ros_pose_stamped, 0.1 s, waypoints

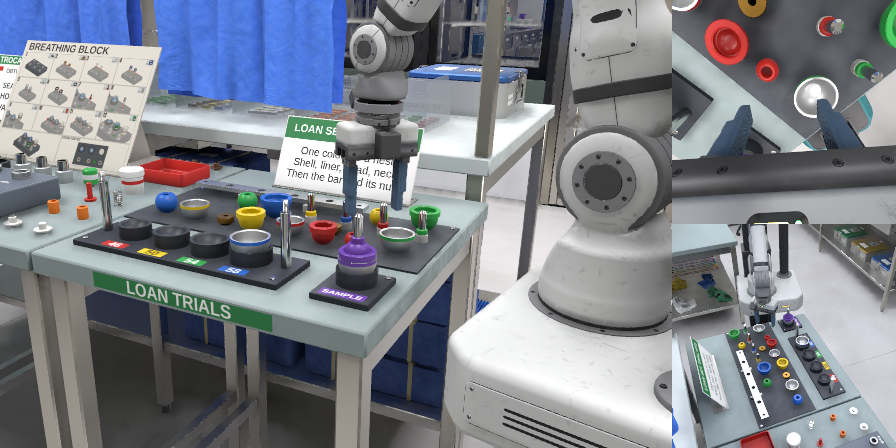R 401 -22 79, 1 0 -100, -51 -86 -1, 65. Camera -105 752 359, 57 -76 -32, -80 -60 2
pose: {position: {x: 0.4005, y: -0.0218, z: 0.0785}, orientation: {x: -0.965, y: 0.263, z: -0.004, w: 0.003}}
gripper: {position: 0.0651}

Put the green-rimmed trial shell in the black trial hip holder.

pose: {position: {x: 0.3769, y: -0.0533, z: 0.0562}, orientation: {x: -0.965, y: 0.263, z: -0.001, w: 0.001}}
